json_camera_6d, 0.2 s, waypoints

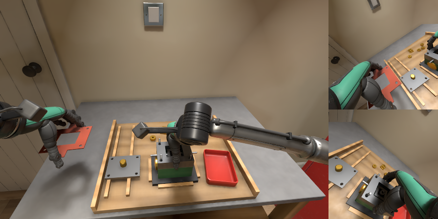R 29 127 487, -2 82 57, -10 -57 82, 74, tips 15 2 126, 24 91 126, 6 91 125, -10 43 56, -22 42 51. L -238 81 416, 19 74 64, -3 66 -75, 96, tips 16 16 121, 20 -100 126, 4 -115 123, -12 -113 119, -28 -100 105. Base. Camera 484, 1 -82 -57
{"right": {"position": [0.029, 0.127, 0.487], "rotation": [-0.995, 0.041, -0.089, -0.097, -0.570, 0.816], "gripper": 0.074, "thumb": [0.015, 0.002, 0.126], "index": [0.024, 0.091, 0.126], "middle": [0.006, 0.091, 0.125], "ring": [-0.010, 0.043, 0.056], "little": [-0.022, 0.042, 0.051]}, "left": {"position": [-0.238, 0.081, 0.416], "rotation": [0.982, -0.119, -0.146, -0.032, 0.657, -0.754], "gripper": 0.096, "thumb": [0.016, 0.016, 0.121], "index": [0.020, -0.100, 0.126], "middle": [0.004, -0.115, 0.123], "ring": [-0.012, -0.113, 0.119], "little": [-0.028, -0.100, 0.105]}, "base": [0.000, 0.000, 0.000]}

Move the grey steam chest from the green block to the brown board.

{"right": {"position": [0.029, 0.124, 0.484], "rotation": [-0.995, 0.041, -0.089, -0.096, -0.567, 0.818], "gripper": 0.069, "thumb": [0.015, 0.001, 0.126], "index": [0.024, 0.092, 0.126], "middle": [0.006, 0.092, 0.125], "ring": [-0.011, 0.042, 0.057], "little": [-0.021, 0.041, 0.051]}, "left": {"position": [-0.238, 0.082, 0.415], "rotation": [0.982, -0.119, -0.146, -0.032, 0.657, -0.753], "gripper": 0.094, "thumb": [0.012, 0.006, 0.123], "index": [0.021, -0.096, 0.127], "middle": [0.005, -0.104, 0.125], "ring": [-0.012, -0.104, 0.122], "little": [-0.028, -0.100, 0.105]}, "base": [0.000, 0.000, 0.000]}
